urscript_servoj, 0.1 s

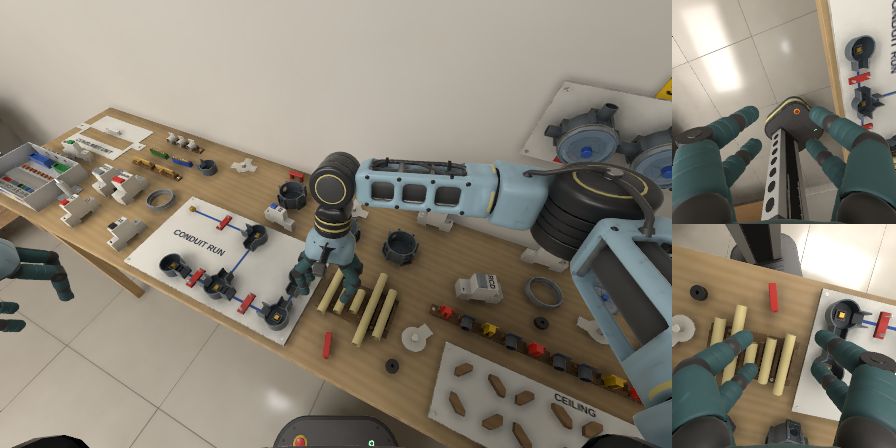R joints 81 17 -95 92 99 -83 -4, 369 18 975, -31 8 -95, 21 98 2, 57, tips 19 -36 131, 19 37 131, -19 36 131, -19 -36 131. L joints 79 112 -77 128 -85 89 -28, 300 443 1072, 1 0 -100, 71 -70 1, 46, tips 19 31 131, 19 -31 131, -19 -31 131, -19 31 131. Torso joints 783. Base. Head 0 52. Camera 128 3 1476, 61 0 -79, 0 -100 0
servoj([1.4104, 0.2914, -1.6526, 1.6113, 1.7326, -1.4479, -0.0695]) # right
rq_move(126) # right
set_thumb([0.019, -0.036, 0.131]) # right
set_index([0.019, 0.037, 0.131]) # right
set_middle([-0.019, 0.036, 0.131]) # right
set_ring([-0.019, -0.036, 0.131]) # right
servoj([1.3824, 1.9541, -1.3443, 2.2352, -1.4869, 1.5603, -0.4897]) # left
rq_move(150) # left
set_thumb([0.019, 0.031, 0.131]) # left
set_index([0.019, -0.031, 0.131]) # left
set_middle([-0.019, -0.031, 0.131]) # left
set_ring([-0.019, 0.031, 0.131]) # left
set_torso([0.783])
set_base([0.000, 0.000, 0.0000])
set_head([-0.0014, 0.9087])

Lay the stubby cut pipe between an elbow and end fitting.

servoj([1.3414, 0.4878, -1.6315, 1.6471, 1.8275, -1.4140, -0.0078]) # right
set_thumb([0.019, -0.037, 0.131]) # right
set_index([0.019, 0.036, 0.131]) # right
set_middle([-0.019, 0.037, 0.131]) # right
servoj([1.3820, 1.9559, -1.3456, 2.2336, -1.4879, 1.5592, -0.4932]) # left
rq_move(148) # left
set_ring([-0.019, 0.032, 0.131]) # left
